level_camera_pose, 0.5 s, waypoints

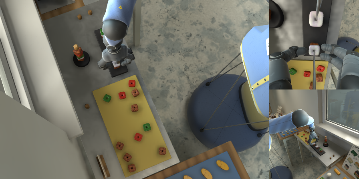R -83 1299 504, -1 100 1, 94 1 35, 39, tips 0 -32 159, 15 30 160, -15 30 160. Base. Camera 1342, 0 96 28, 100 0 0
R479825376499600501594501535039t500500500i500500500m500500500 B500500500

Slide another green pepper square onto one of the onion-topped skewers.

R480803375499600500593500536040i500501500m500500501
